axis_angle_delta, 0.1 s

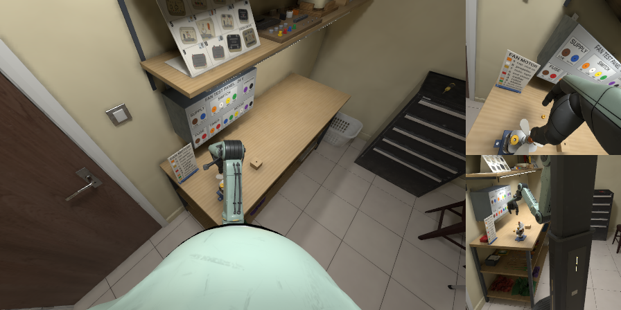R 585 121 279, -1 0 -100, 87 49 -1, 37, tips 20 17 149, 20 94 150, 8 53 89, -13 49 80. Base. Head 5 52. Camera 105 7 978, 61 5 -79, 9 -100 0

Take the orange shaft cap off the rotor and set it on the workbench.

position: 2.7 -2.4 -0.5; rotation: 0.01 -0.10 1.00 5.2; gripper: 3.8; thumb: 0.0 -0.1 0.0; index: 0.0 0.0 0.0; middle: 0.0 0.0 0.0; ring: 0.0 0.0 0.0
base: 0.0 0.0 0.0
head: 0.1 0.0
